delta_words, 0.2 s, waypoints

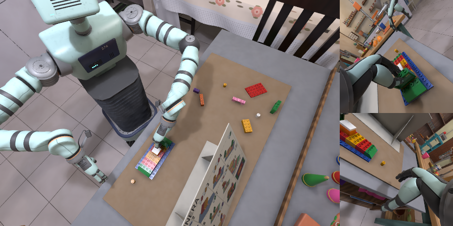R -334 729 104, 0 100 0, 63 0 -78, 76, tips 12 -5 104, 17 84 105, 4 84 105. L -87 739 226, -4 100 -6, 51 7 86, 10, tips 12 -29 104, 18 -51 106, 4 -52 105. Base. Camera 819, -5 90 44, 100 6 0

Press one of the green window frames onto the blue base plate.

R right 0 open 1t500500500i500500500m500500500 L down 1 close 10t502478490i499514495m500509496 B500500500
